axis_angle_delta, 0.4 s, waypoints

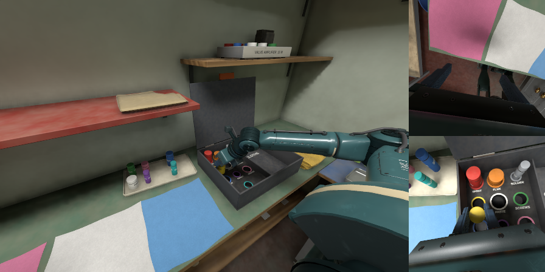R 471 -370 91, 57 3 -82, 6 -100 0, 32. L 330 269 210, 0 0 -100, 0 -100 0, 110. Base. Head -33 30. Camera 105 -49 497, 73 -47 -50, -55 -84 0

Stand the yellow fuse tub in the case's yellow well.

right position: 2.0 0.1 -0.3; gripper: 2.6
left position: 0.0 0.0 0.0
head: 0.1 0.1
